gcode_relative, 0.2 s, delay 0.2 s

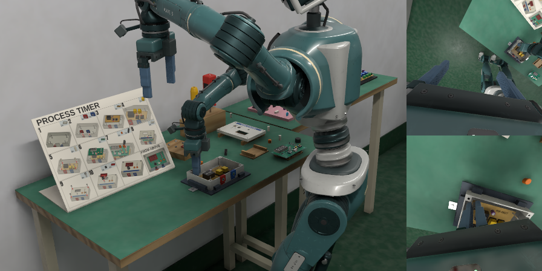R 393 15 42, 1 0 -100, 15 -99 0, 8. L 321 345 438, 0 0 -100, 0 -100 0, 110. Base. Camera -289 1429 818, 39 -84 -38, -91 -40 -4

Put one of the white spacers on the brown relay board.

T1 G91 G1 X0.0 Y0.0 Z-4.1 A0.0 B0.0 C0.0 S0.0
